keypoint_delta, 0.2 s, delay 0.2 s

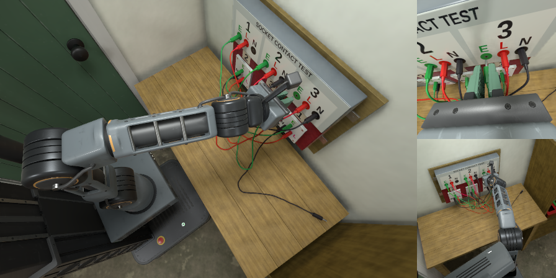R 158 464 278, 74 48 46, 53 0 -85, 12. Base. Camera 1541, -7 93 36, 100 7 0

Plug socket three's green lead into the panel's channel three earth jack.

R510501502502504491490504511 B500500500
